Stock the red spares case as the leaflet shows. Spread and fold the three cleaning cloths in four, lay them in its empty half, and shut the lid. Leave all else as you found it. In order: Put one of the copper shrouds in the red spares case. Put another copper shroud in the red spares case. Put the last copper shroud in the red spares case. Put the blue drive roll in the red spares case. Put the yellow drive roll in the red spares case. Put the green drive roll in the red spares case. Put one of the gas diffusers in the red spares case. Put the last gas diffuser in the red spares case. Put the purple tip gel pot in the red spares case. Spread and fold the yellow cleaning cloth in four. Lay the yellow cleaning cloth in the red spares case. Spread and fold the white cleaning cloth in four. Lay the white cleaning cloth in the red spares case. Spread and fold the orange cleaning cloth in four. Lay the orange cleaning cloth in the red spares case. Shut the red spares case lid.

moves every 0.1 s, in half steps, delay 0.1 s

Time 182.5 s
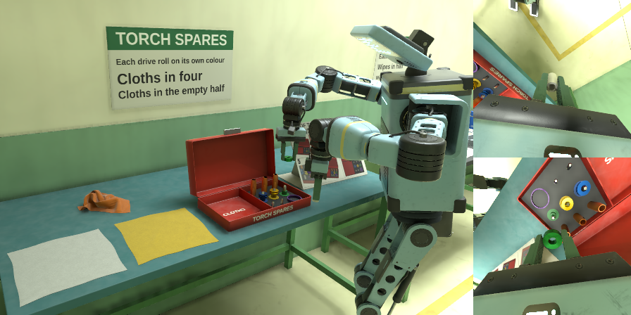C519 R559626610500600500400500492035e600550671 L569623519500600500475500403018e608565453

R495544492
hold
R500498500
hold
R500504500
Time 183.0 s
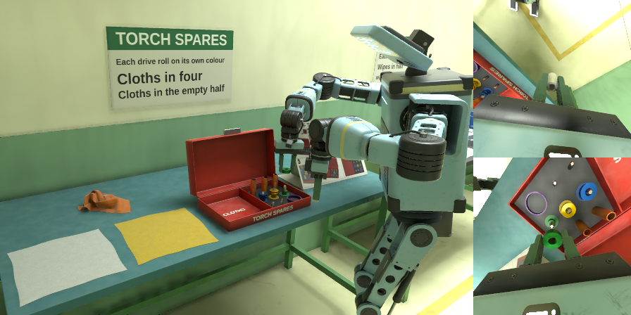C519 R558637608500600500400500492035e599556668 L569623519500600500475500403018e608565453

R500524500
R502546500
R502558500
R500554500
R500532500
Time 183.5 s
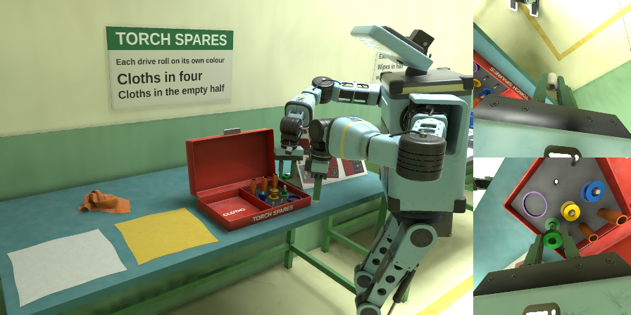C519 R558645608500600500400500492035e598561667 L569623519500600500475500403018e608565453

R500510500
R500500500
hold
hold
R500502500
R500504500
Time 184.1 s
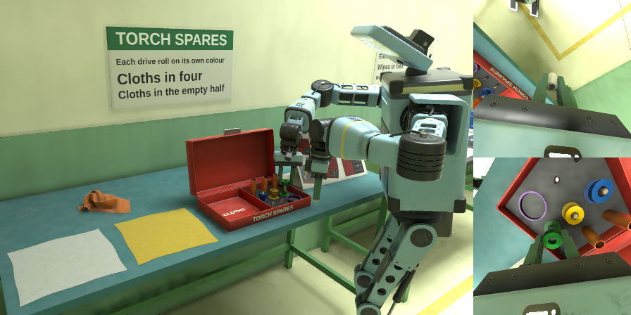C519 R558649608500600500400500492035e598564666 L569623519500600500475500403018e608565453

R500506500
R500506500
R500506500
R500506500
R500506500
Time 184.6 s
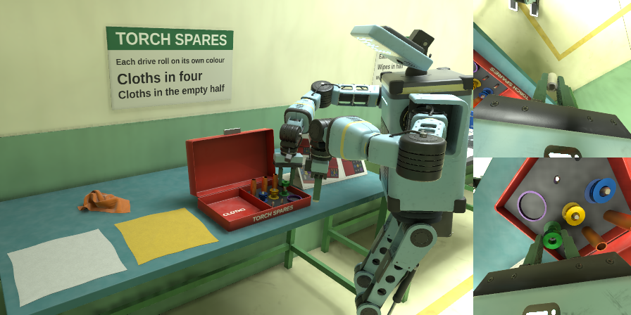C519 R558651608500600500400500492035e598565666 L569623519500600500475500403018e608565453

R500506500
R500506500
R500506500
R500506500
R500506500
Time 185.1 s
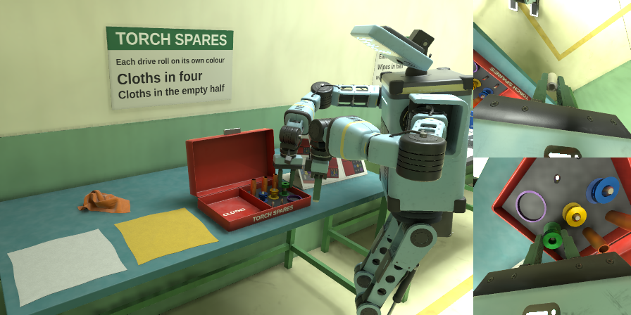C519 R558653608500600500400500492035e598566666 L569623519500600500475500403018e608565453

R500506500
R500506500
R500506500
R500506500500498498500
R500506500
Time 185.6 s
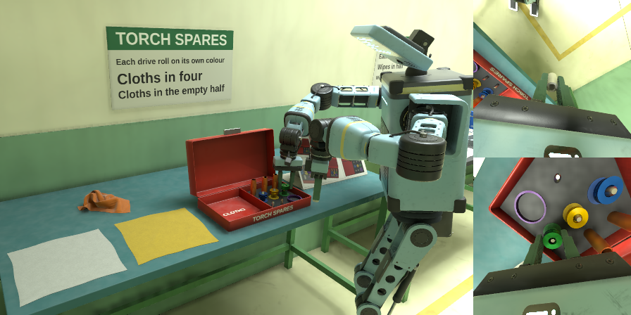C519 R558655608500600500400500492035e598567665 L569623519500600500475500403018e608565453

R500506500500500500500
R500506500
R500506500
R500506500
R500506500
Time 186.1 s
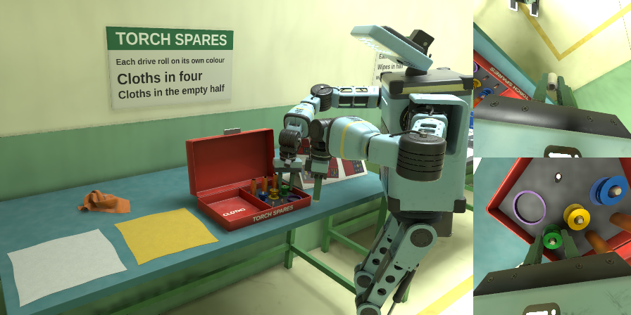C519 R558656608500600500400500491035e598568665 L569623519500600500475500403018e608565453

R500506500
R500508500
R500510500
R500500500
hold
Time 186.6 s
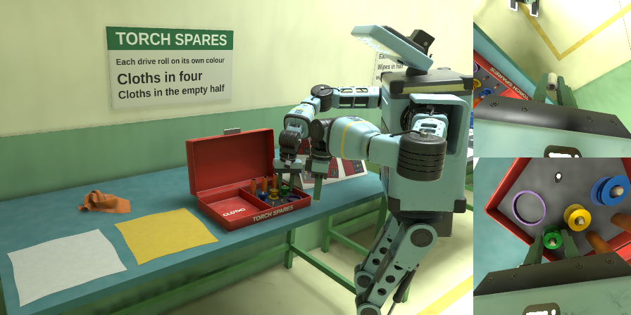C519 R558657608500600500400500491035e598569665 L570623519500600500475500403018e608565453

hold
hold
hold
R500500500500500500510
R500500500500500500507
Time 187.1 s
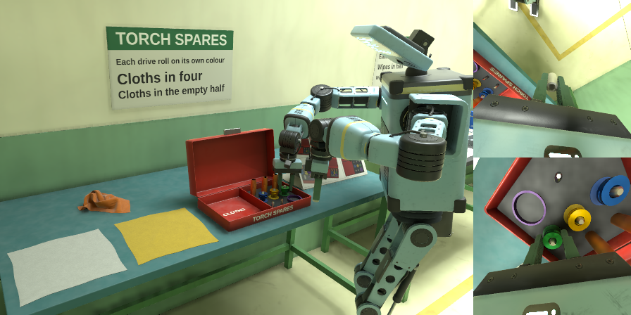C519 R558657608500600500400500491035e598569665 L569623519500600500475500403018e608565453

hold
hold
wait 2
R500492500
R500464500
R500434500
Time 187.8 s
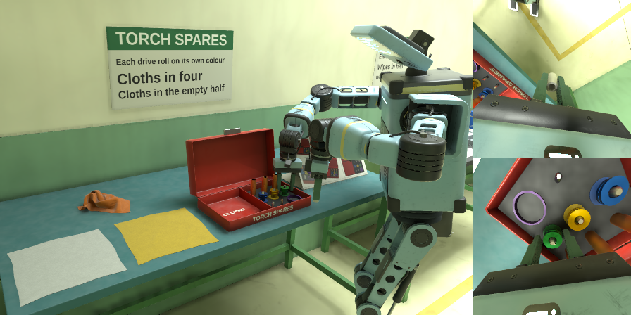C519 R558656608500600500400500491042e598569665 L569623519500600500475500403018e608565453

R500420500
R502426500
R500456500
hold
hold
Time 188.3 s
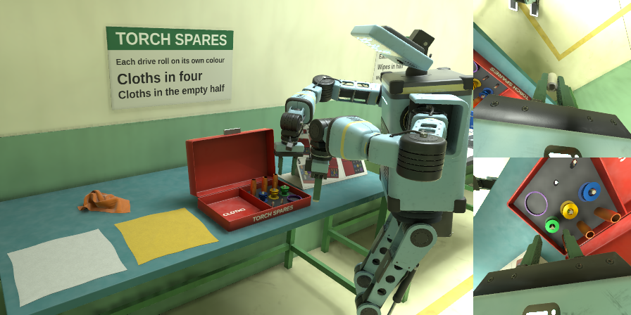C519 R558639608500600500400500491042e598559668 L570623519500600500475500403018e608565453

hold
R506466505500500500503
R511432513
R514418519
R516424519
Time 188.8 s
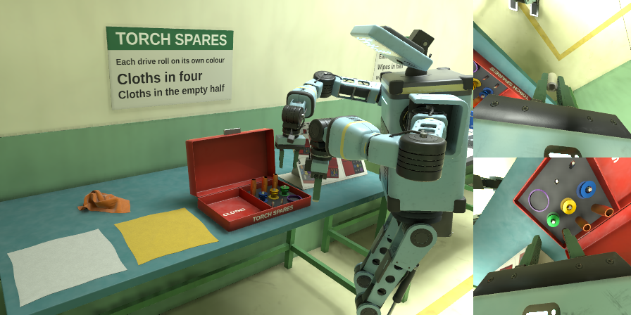C519 R559632609500600500400500491045e599554671 L569623519500600500475500403018e608565453

R513422517e516450521
R513422515
R513422517
R516424521
R515436541500498500500
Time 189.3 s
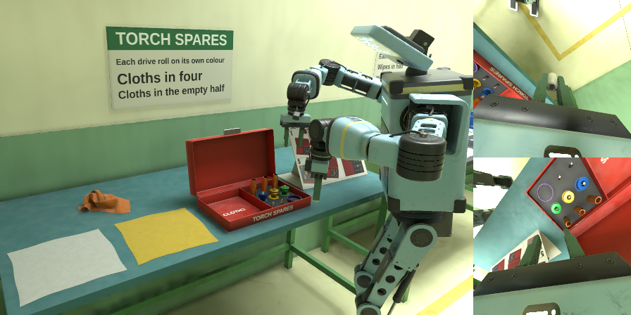C519 R563611614500600500400500491045e604542677 L569623519500600500475500403018e608565453

R517454563502496500500
R518462575502494500500
R518460575500494500500
R518458573500494500500e545482556
R518460573500494498500e544482550
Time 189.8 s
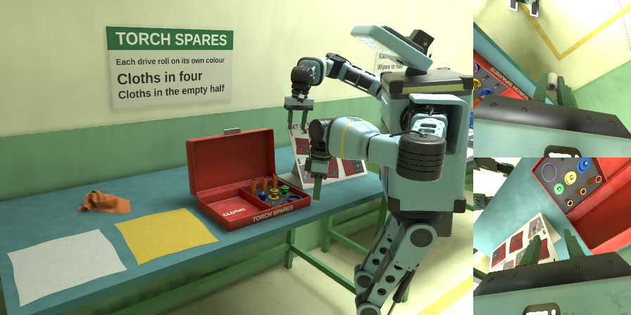C519 R568596631500600500401500487045e613536691 L569623519500600500475500403018e608565453

R520460573502494498500
R520464575502494500500
R523476578
R525492582500496500500
R527500584500496498500
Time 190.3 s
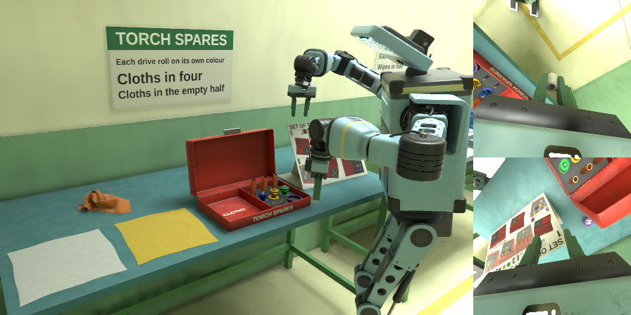C519 R574588652500600500402500482045e626533705 L569623519500600500475500403018e608565453

R527500586500496500500e558512549
R527500584500496500500e560512545
R527500584502494500500e558518541
R527500584502494500500e557518537
R527500584e557518533
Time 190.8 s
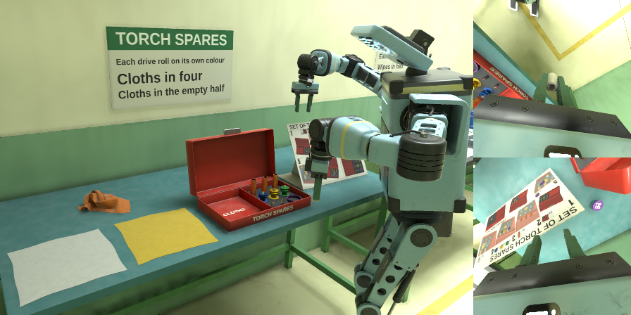C519 R581588675500600500403500477045e642538719 L569623519500600500475500403018e608565453

R527500584500496500500e557520529
R527500586500496500500e556518525
R527500586500496500500
R527500584502496498500
R527498584502494500500
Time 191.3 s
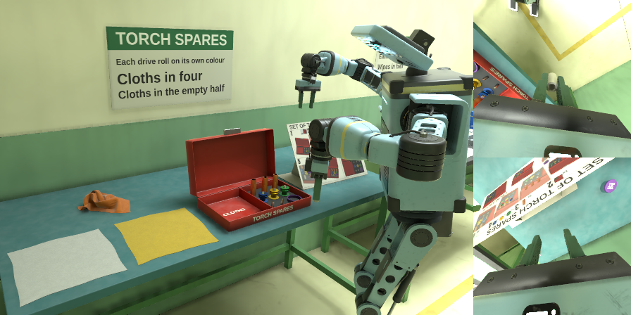C519 R589588698500600500404500473045e658543727 L570623519500600500475500403018e608565453

R527500584
R529500584500496500500
R527500586500496500500
R527500586502496500500
R527500584502496500500
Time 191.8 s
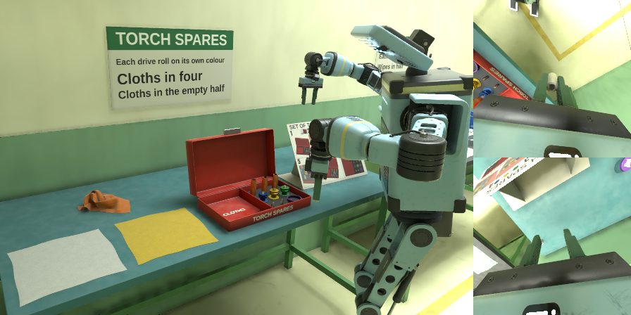C519 R596588721500600500405499469045e670549730 L569623519500600500475500403018e608565453

R527500584502494500500
R527504582
R522522574500498500500
R516540567e514510503
R511552563e510508501
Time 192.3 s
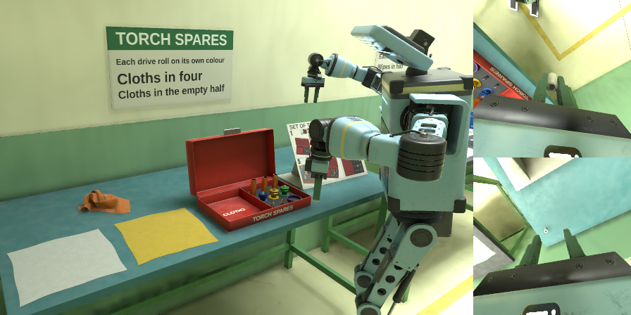C519 R603591742500600500406500466045e677553732 L569623519500600500475500403018e608565453

R511552561502500500500
R513548563
R513556563
R511552561
R509552557
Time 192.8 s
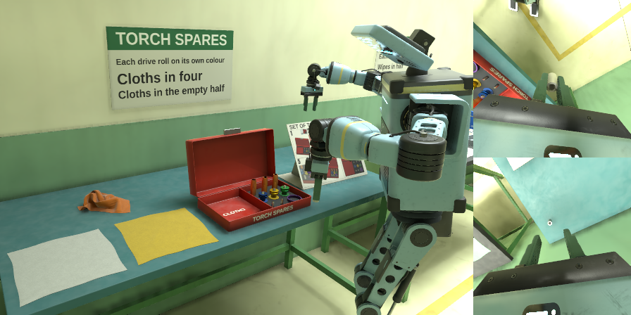C519 R607605759500600500406500466045e679556732 L569623519500600500475500403018e608565453

R506558542
R502564522
R499568512
R497564510
R499540506
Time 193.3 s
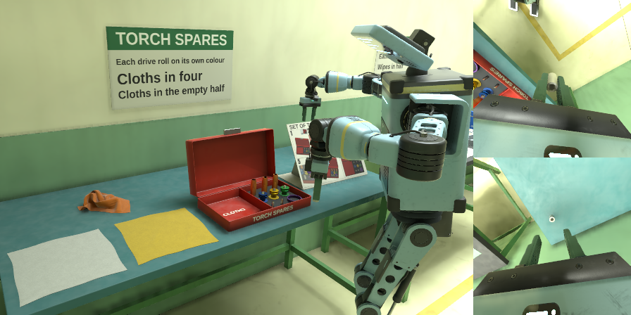C519 R608622767500600500406500466045e676560732 L569623519500600500475500403018e608564453

hold
hold
hold
R499528506
R499554510
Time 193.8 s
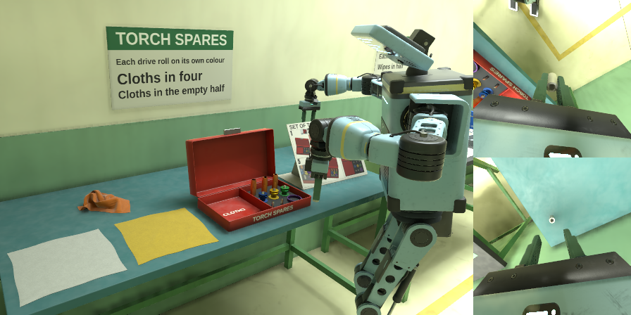C519 R608625768500600500406500466045e676561732 L569623519500600500475500403018e608564453

R499542508
hold
R500500500
hold
hold
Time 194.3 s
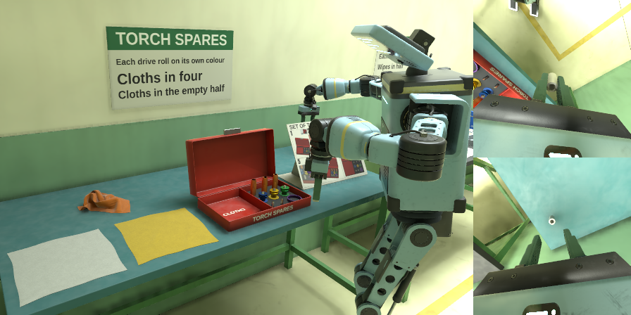C519 R608632769500600500406500466045e674562732 L569623519500600500475500403018e608564453

R500500500
R500518500e494496501
R500552500
R500576500
R500584502
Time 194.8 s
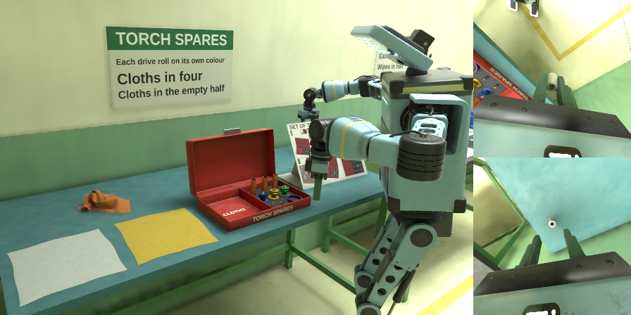C519 R608638769500600500406500466045e672563732 L570623519500600500475500403018e608565453

R500564502
R500530500500500500500
hold
hold
hold
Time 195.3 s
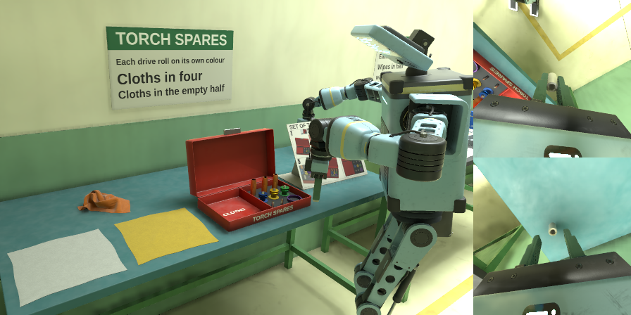C519 R608650769500600500406500466045e669567731 L569623519500600500475500403018e608565453

R498528502
R498554504
R498554504
R498536502
R500528500
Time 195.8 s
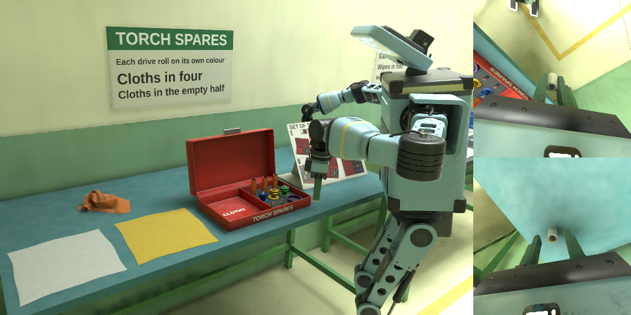C519 R608659770500600500406500466045e665570731 L569623519500600500475500403018e608565453

R502524500
R500516498
hold
hold
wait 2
R500500502500500500494
